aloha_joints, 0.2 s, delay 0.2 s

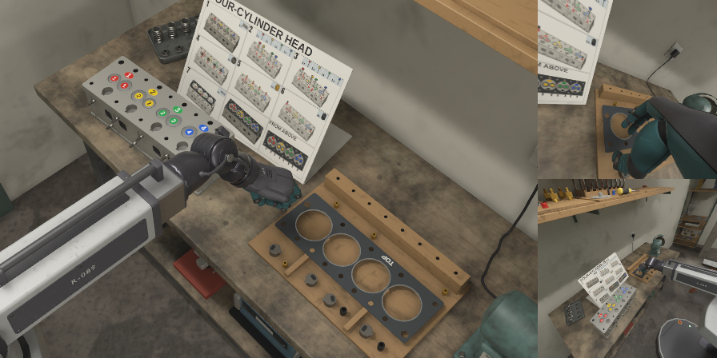R joints -16 85 43 -27 -57 50, 662 113 114, 2 2 -100, 91 -42 1, 37, tips 15 21 122, 24 74 123, 6 72 123, -8 31 78, -18 32 70. Torso joints 708. Base. Camera 266 -555 1274, 29 51 -81, 87 -50 0
[-0.276, 1.484, 0.043, -0.472, -0.997, 0.874, 0.40, 0.015, 0.021, 0.122, 0.024, 0.074, 0.123, 0.006, 0.072, 0.123, -0.008, 0.031, 0.078, -0.018, 0.032, 0.070, 0.708, 0.000, 0.000, 0.000]

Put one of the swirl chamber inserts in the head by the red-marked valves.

[-0.162, 1.439, 0.059, -0.580, -1.086, 1.024, 0.34, 0.015, 0.025, 0.122, 0.024, 0.070, 0.123, 0.006, 0.069, 0.123, -0.008, 0.032, 0.078, -0.018, 0.032, 0.071, 0.708, 0.000, 0.000, 0.000]
